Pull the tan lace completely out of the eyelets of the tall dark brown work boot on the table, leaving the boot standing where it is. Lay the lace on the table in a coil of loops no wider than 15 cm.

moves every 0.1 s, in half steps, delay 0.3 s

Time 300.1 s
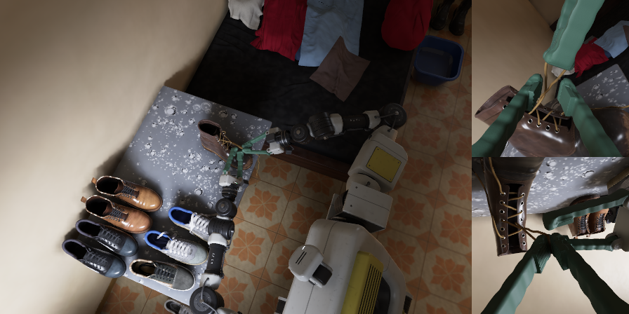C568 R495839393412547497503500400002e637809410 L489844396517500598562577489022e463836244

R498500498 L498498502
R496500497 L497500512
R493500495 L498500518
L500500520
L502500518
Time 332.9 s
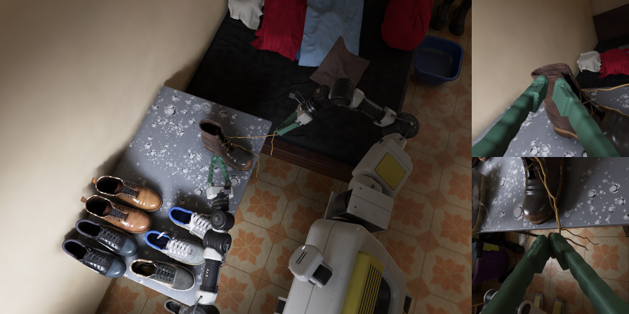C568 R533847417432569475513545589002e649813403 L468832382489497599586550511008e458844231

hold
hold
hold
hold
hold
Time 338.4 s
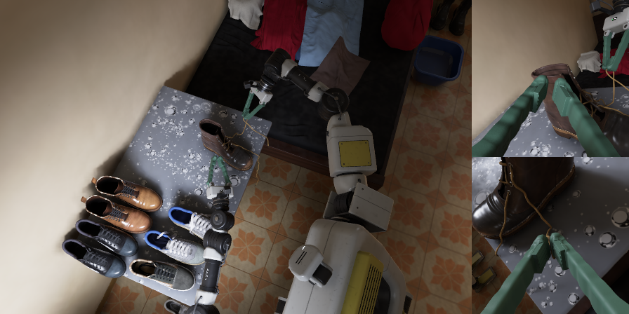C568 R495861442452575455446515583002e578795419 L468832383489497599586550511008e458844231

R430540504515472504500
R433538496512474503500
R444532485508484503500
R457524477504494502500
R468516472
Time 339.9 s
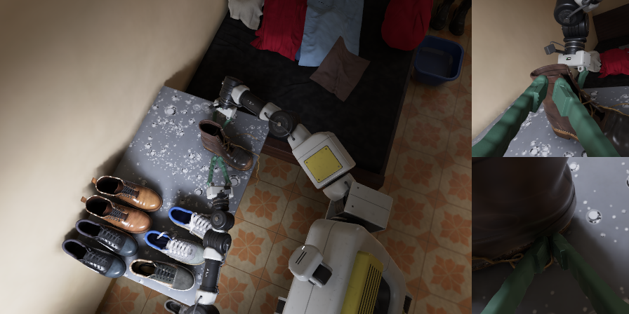C568 R461877430465582454420500560001e536801403 L468832382489497599586550511008e457844231

R489502477
R489500477
R492500481
R495500491
hold
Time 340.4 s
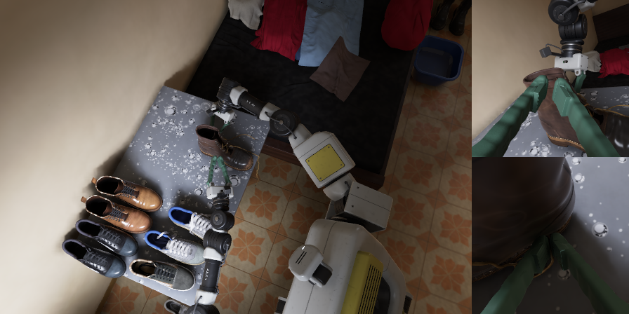C568 R459876425465582454420500560001e536800403 L468832382489497599586550511008e458844231

hold
R500500500
hold
hold
hold
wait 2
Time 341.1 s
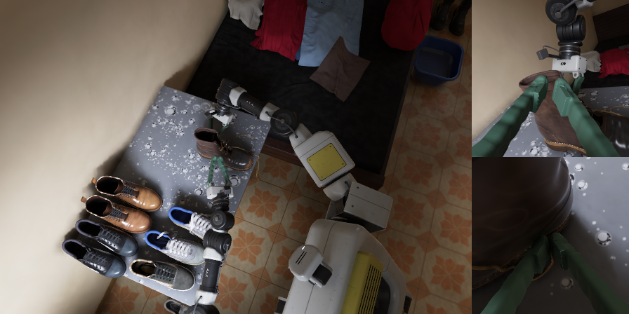C568 R458877422466582454420500560001e537800403 L468832382489497599586550511008e458844231

hold
hold
hold
hold
hold
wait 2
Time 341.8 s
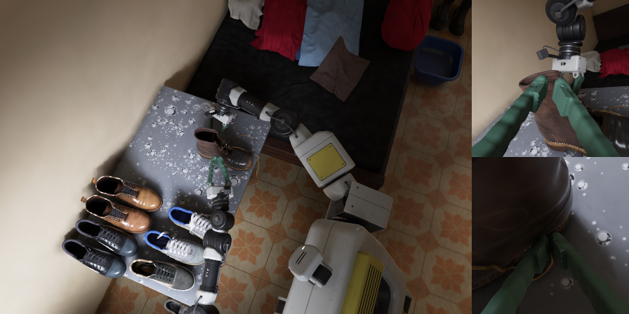C568 R458877422466582454420500560001e537800403 L468832382489497599586550511008e458844231

hold
hold
hold
hold
hold
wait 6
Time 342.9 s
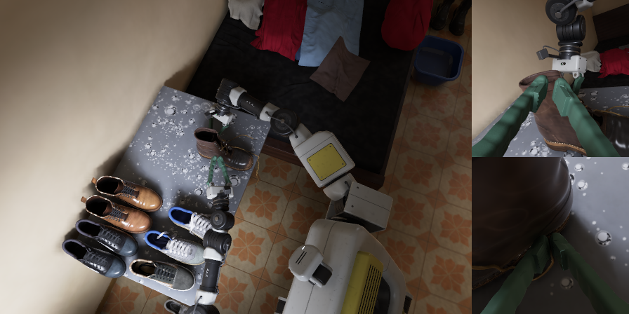C568 R458877422466582454420500560001e537800403 L468832382489497599586550511008e458844231

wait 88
R508500517 L494494515499498506500
R516500534500502500500 L486490532498496514503
R520498548500508502500 L483488540498494518503
R520498552500516502500 L481488541498494520493
R521496558500524502500 L481486539496494521500
R519496560498532502500 L483486538496494521500
R520496562498534502500e550506530 L486492538498494516500
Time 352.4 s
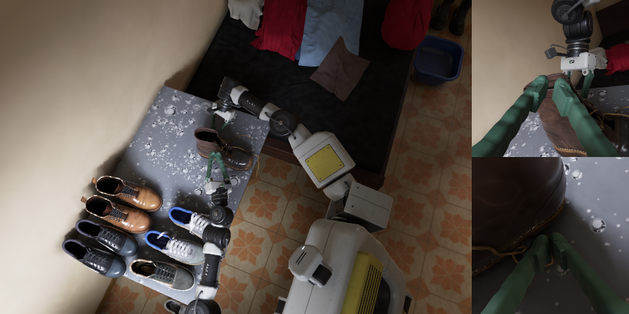C568 R460876429464582455422500562001e537800403 L466830388487497599581558512008e459840236

R520498562498534502500e556506533 L488496536499496510500e516474534
R517500560498534502500e552510528 L490500533499498506500e516478530
R517508560498532502500 L491504529e518488528
R517516560500530502500 L493506529
R517520560500530502500 L495504527e523506525
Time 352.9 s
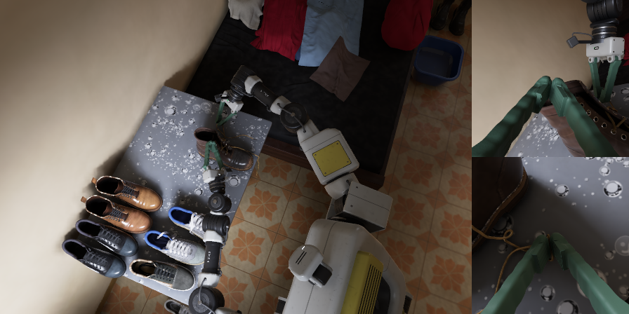C568 R466875445452580465442500581001e547802410 L461828398483496599570570515000e463833245

R517520556500528502500 L498502516
R516516548498522502500
R508510529500514502500
R501504510
hold
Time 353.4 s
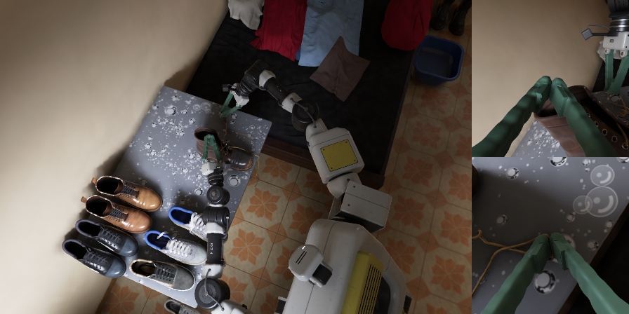C568 R471879460442579480467500594001e557807415 L460828405483497598569571514000e468832252

L500500500
hold
hold
R500500498
hold
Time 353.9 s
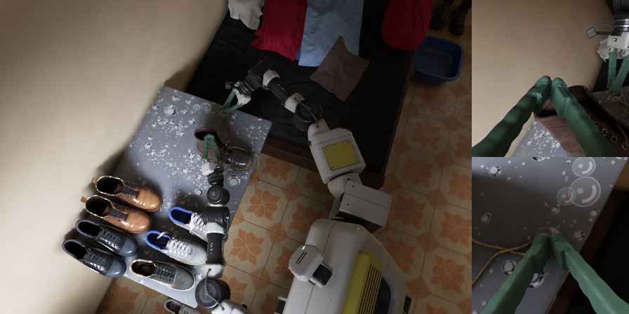C568 R472881464440579484473500596001e559809416 L460828405483497598569571514000e468832252

hold
hold
R500500500
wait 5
R500500500500500500512 L500508500
L500516500
L500516500
L500510500
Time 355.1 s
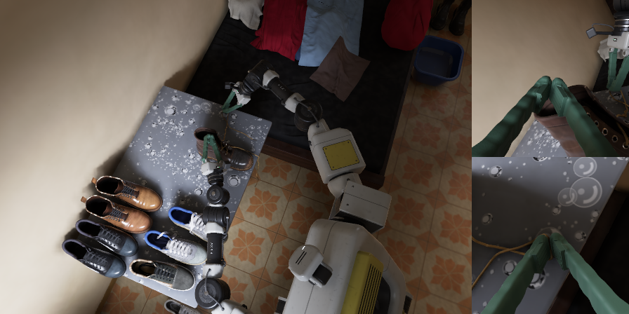C568 R472881464441579483473500596001e560809416 L460829405483497598569571514000e468832252

L500508500
R500498500 L500508500
R506488501 L500508500
R513476505 L500506500
R517470506 L500506500
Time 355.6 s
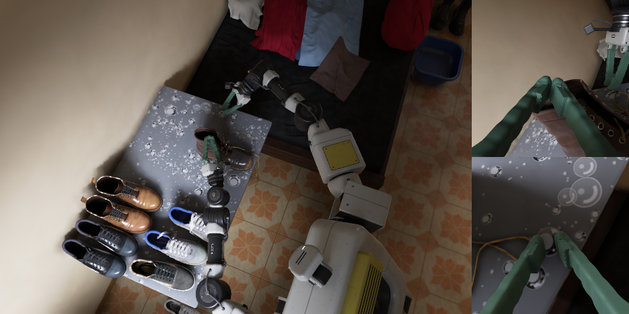C568 R472881464441579483473500596014e560809416 L460832405483497598569571514000e468834252

R516470502 L500506500
R515468494500496502500 L500508500
R512462484503494506500 L500508500e504516500
R512454470507490511500 L500510500
R513446460510488515500 L498512500
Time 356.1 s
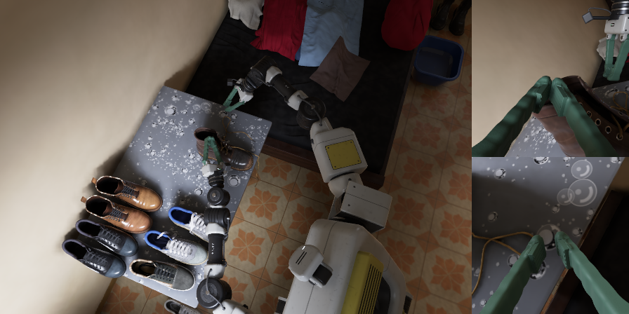C568 R475875465441579484473500596014e563806417 L460834405483496598569571514000e469835252

R514450452510486517500e596520512
R515460444512484519500e592528509
R519470439512482519500
R524480435513482521500
R525490426513482521497
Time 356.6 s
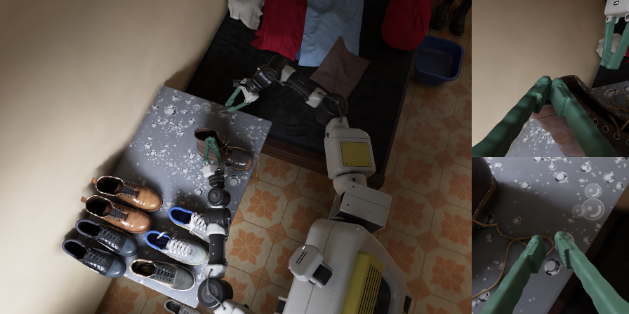C568 R478862456434573484465489593014e585808421 L460834405483496598569571515000e469837252

R529492420513480523500
R530492414515478524500
R532492412515478524500
R530494414513478525500
R521496423513480523500
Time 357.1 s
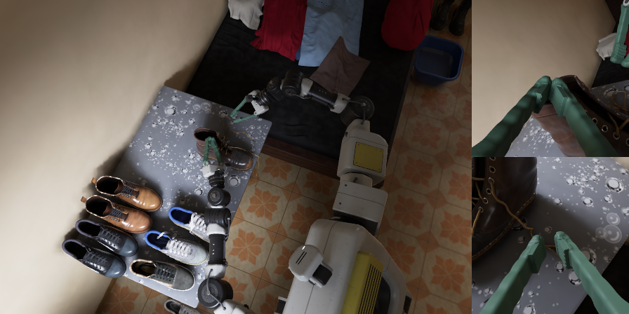C568 R485857438425563482455470584011e611811419 L460835405483496598569571515000e469837252

R510500434513480521500
R496502454513480523503
R488504469515480522503
R481506480515480522503
R476506481515478524503
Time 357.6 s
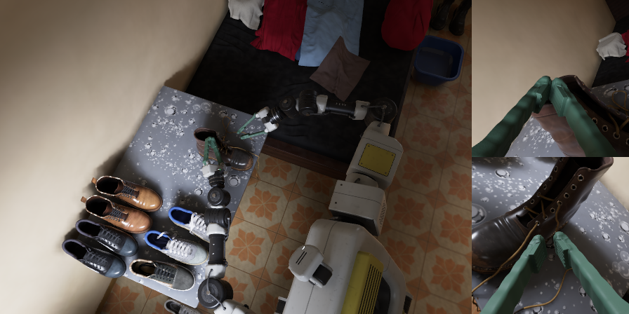C568 R491855416417550476449448569011e629806414 L460835405483496598569571515000e469837252

R472510483515480524495
R468508484517480524500
R470508486517480522500
R472506485515482522500
R483506490508490513500
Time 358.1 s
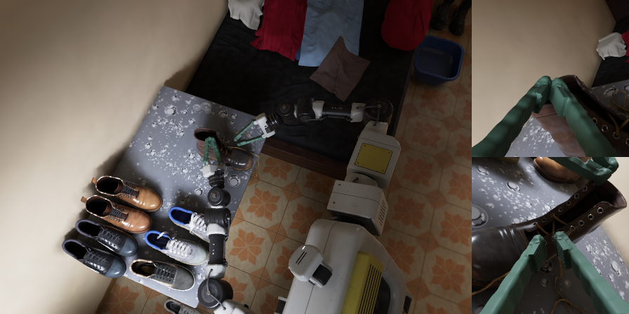C568 R486856410413535465451429550007e626808415 L460835405483496598569571515000e469837252

hold
R500500500500500500500
hold
L498504500
L498508500
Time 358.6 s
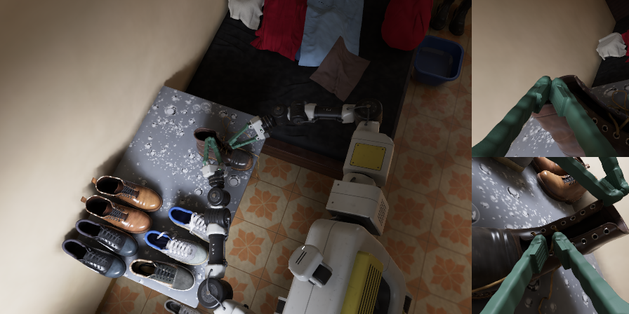C568 R481858407413527458457418537007e620812417 L460835405483496598569571515000e469837252

L500510500
L498514500
L500518500
L498520500
R498502502 L500522500
L500524500
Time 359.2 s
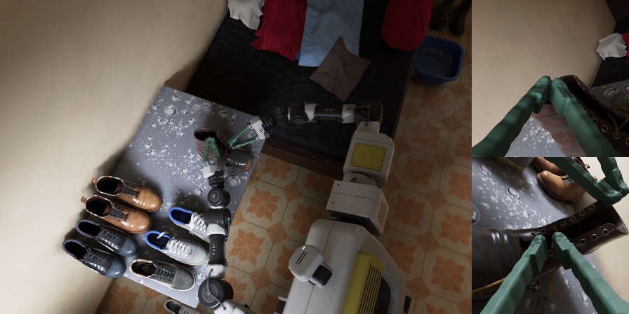C568 R481857407413527458457418537007e620812417 L460835405483496598569571515000e470837252

L498524502
L498522502
hold
hold
hold
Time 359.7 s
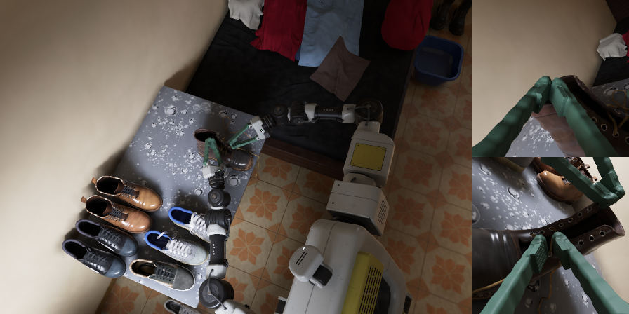C568 R481857407413527458457418537007e620812417 L460837405483495598569571515000e470838252

R491502495500500502500
R483502490500500504500 L498516500
R478504487502500504500
R478504487502502504500
R480504486500502504500
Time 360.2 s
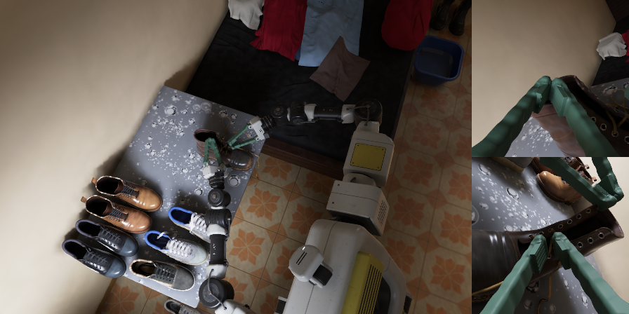C568 R480858406413526458457417537007e620812417 L460837405483496598569571515000e470838252

R482506488500500504500
R489504493
R496502497
hold
hold
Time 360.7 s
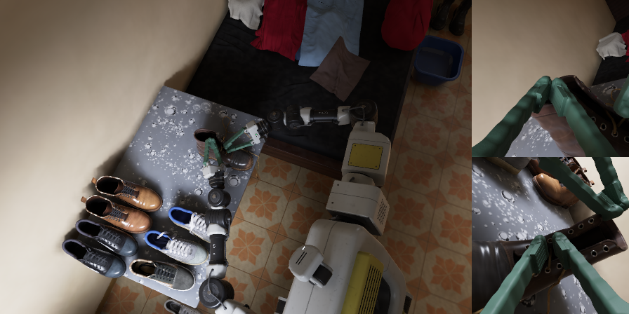C568 R475858402412523459461415536007e616815418 L460837405483496598569571515000e470838252

hold
hold
R500502502
R500504504
hold
R498502502
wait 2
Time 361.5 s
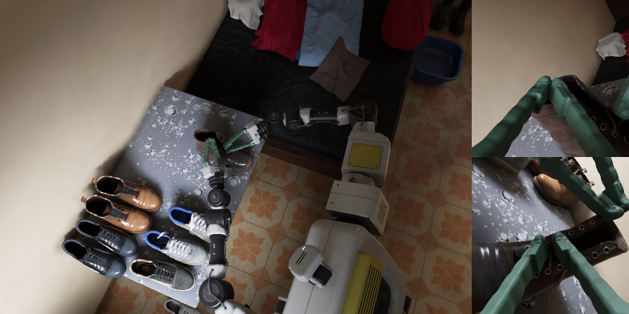C568 R475858402412523459461415536007e616815418 L460837405483496598569571515000e470838252

R494504501
R490508501
R490510503
R493510505
R493508505500498500500
R492506503
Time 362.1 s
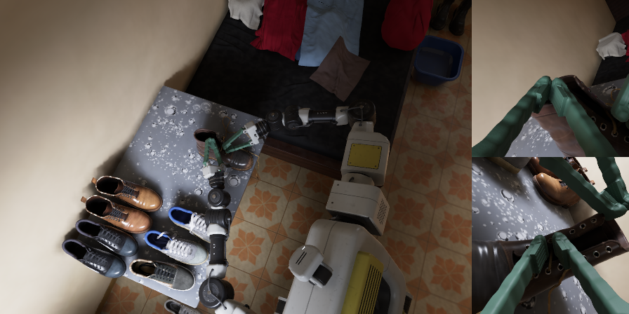C568 R473859402412523458461415536007e615816419 L460837405483496598569571515000e470838252

hold
hold
hold
R496504500
R494504503
hold
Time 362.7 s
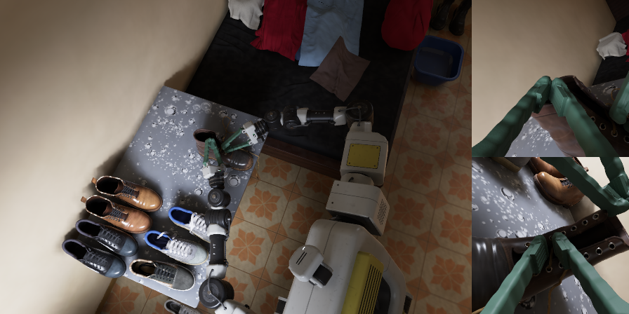C568 R472861403412523458460415535007e613817419 L460837405483496598569571515000e470838252

hold
R496504502500502500495
hold
hold
hold
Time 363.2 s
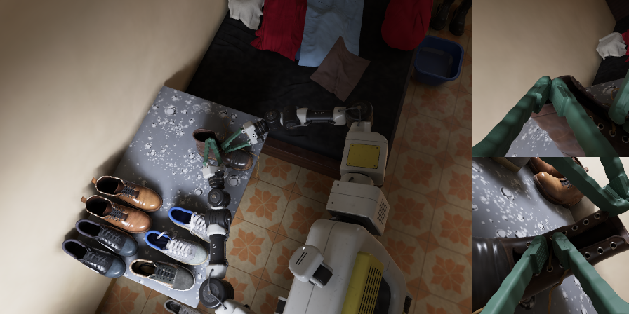C568 R472861403412523458460415535007e613817419 L460837405483496598569571515000e470839252

hold
hold
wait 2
R502500500 L498514500
R504498500 L498518500
R506496499 L498520500
